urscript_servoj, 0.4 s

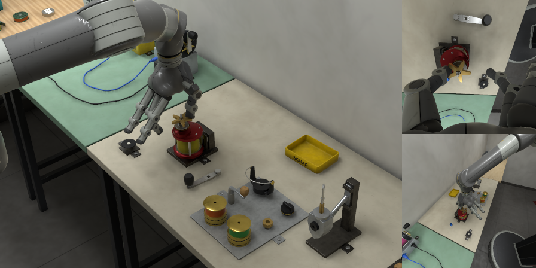R joints 56 70 60 93 131 -71 66, 624 -171 135, 0 0 -100, -94 35 0, 79, tips 0 -52 176, 30 124 157, 0 50 178, -30 123 159. Torso joints 897. Camera -539 -1030 1159, 67 45 -60, 53 -85 -4
servoj([0.9842, 1.2300, 1.0439, 1.6221, 2.2838, -1.2478, 1.1467])
rq_move(123)
set_thumb([0.000, -0.052, 0.176])
set_index([0.030, 0.124, 0.157])
set_middle([0.000, 0.050, 0.178])
set_ring([-0.030, 0.123, 0.159])
set_torso([0.897])

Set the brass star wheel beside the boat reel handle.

servoj([0.9595, 1.2223, 1.0388, 1.6292, 2.2803, -1.2372, 1.1719])
rq_move(120)
set_thumb([0.000, -0.053, 0.176])
set_middle([0.000, 0.051, 0.178])
set_ring([-0.030, 0.125, 0.157])
